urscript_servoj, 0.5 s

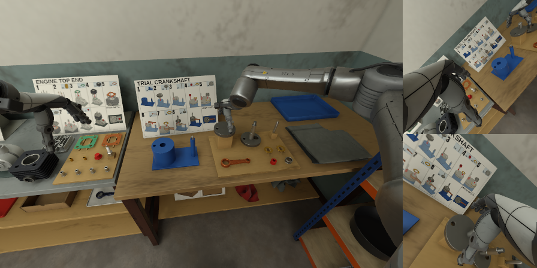R joints 80 61 -82 88 -118 55 -121, 724 -240 158, 3 0 -100, 100 -6 3, 104, tips 8 -17 130, 25 119 131, 7 119 132, -11 120 128. L joints 54 83 -36 137 74 -73 50, 548 271 324, 1 0 -100, -94 34 -1, 104, tips 9 10 133, 25 -112 135, 6 -113 135, -11 -113 131. Torso joints 705. Base. Camera 138 -15 631, 73 -14 -66, -19 -98 0
servoj([1.3966, 1.0671, -1.4322, 1.5328, -2.0578, 0.9549, -2.1046]) # right
rq_move(0) # right
set_thumb([0.008, -0.017, 0.130]) # right
set_index([0.025, 0.119, 0.131]) # right
set_middle([0.007, 0.119, 0.132]) # right
set_ring([-0.011, 0.120, 0.128]) # right
servoj([0.9483, 1.4506, -0.6334, 2.3979, 1.2931, -1.2768, 0.8796]) # left
rq_move(0) # left
set_thumb([0.009, 0.010, 0.133]) # left
set_index([0.025, -0.112, 0.135]) # left
set_middle([0.006, -0.113, 0.135]) # left
set_ring([-0.011, -0.113, 0.131]) # left
set_torso([0.705])
set_base([0.000, 0.000, 0.0000])

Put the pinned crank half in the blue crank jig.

servoj([1.3392, 1.0309, -1.4464, 1.5046, -2.1235, 0.9018, -2.0736]) # right
set_thumb([0.008, -0.017, 0.129]) # right
set_middle([0.007, 0.119, 0.131]) # right
